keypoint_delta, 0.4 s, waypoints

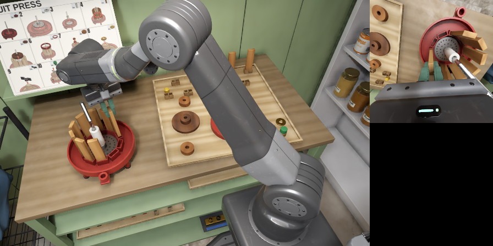R -285 635 618, 0 100 0, -84 0 -54, 11. Base. Camera 833, -4 75 66, 100 5 0

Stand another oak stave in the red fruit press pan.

R500509499490499496508499508 B500500500
